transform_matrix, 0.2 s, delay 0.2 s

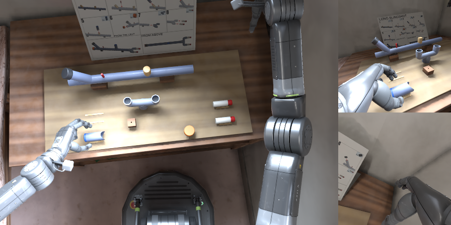R 741 -273 276, 5 -1 -100, 99 -11 5, 96, tips 15 -12 123, 21 106 124, 4 106 125, -13 107 122, -28 104 102. L 390 282 58, 14 -49 -86, -99 -9 -11, 54, tips 15 -12 124, 24 -81 125, 7 -81 125, -10 -40 66, -21 -39 60. Base. Camera 267 -2 1019, 21 -1 -98, -2 -100 1
right matrix: 0.115 0.992 0.050 0.741 0.993 -0.115 -0.007 -0.273 -0.001 0.050 -0.999 0.276; gripper: 0.096; thumb: 0.015 -0.012 0.123; index: 0.021 0.106 0.124; middle: 0.004 0.106 0.125; ring: -0.013 0.107 0.122; little: -0.028 0.104 0.102
left matrix: 0.022 -0.989 0.145 0.390 -0.868 -0.091 -0.488 0.282 0.496 -0.115 -0.861 0.058; gripper: 0.054; thumb: 0.015 -0.012 0.124; index: 0.024 -0.081 0.125; middle: 0.007 -0.081 0.125; ring: -0.010 -0.040 0.066; little: -0.021 -0.039 0.060
base: 0.000 0.000 0.000

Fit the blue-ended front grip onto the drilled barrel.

right matrix: 0.115 0.992 0.050 0.740 0.993 -0.115 -0.005 -0.273 0.000 0.051 -0.999 0.276
left matrix: 0.019 -0.988 0.151 0.391 -0.872 -0.090 -0.482 0.278 0.490 -0.122 -0.863 0.034
